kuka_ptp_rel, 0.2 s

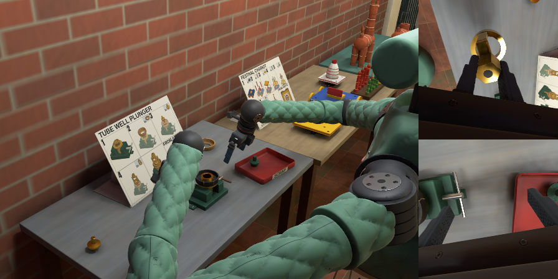R joints 42 59 -47 128 -125 95 62, 649 -302 126, 30 -4 -95, -11 -99 0, 110. L joints 76 59 -73 133 71 -92 132, 630 226 241, 31 -1 -95, 83 -48 27, 29. Torso joints 682. Camera 80 1105 1008, 38 -79 -48, -89 -45 2

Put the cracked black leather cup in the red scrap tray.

R: PTP_REL {A1 3.37, A2 -4.86, A3 -2.24, A4 -0.81, A5 -0.27, A6 2.05, A7 -1.43}
L: PTP_REL {A1 0.05, A2 0.00, A3 0.04, A4 0.02, A5 0.06, A6 -0.05, A7 0.01}
L: GRIP(0.1)
